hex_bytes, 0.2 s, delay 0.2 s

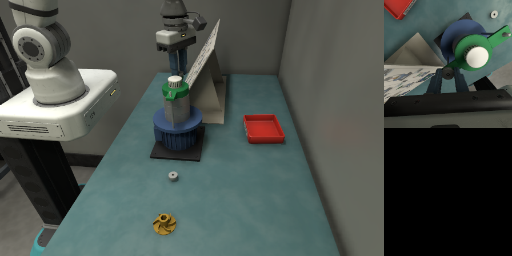R -46 277 684, 1 100 0, -63 0 -78, 24. Base. Camera 491, -2 57 82, 100 3 0

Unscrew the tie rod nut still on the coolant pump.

8007FC7FE7FE7FD7ACA5E800800800
